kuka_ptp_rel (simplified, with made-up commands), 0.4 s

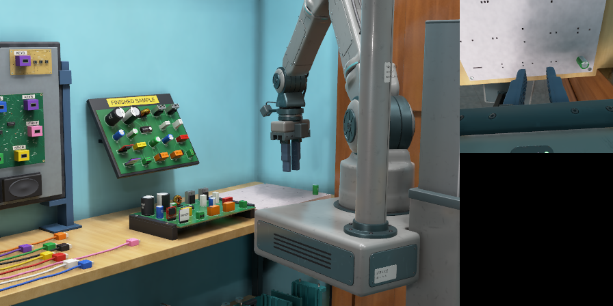R joints 24 32 8 107 -7 44 -26, 518 -152 85, -5 0 -100, 25 -97 -1, 27. Torso joints 509. Base. Camera -937 1014 407, 82 -55 -15, -56 -83 0

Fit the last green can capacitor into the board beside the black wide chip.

PTP_REL {A1 4.84, A2 6.85, A3 -1.84, A4 -7.55, A5 -1.31, A6 2.15, A7 -5.96}
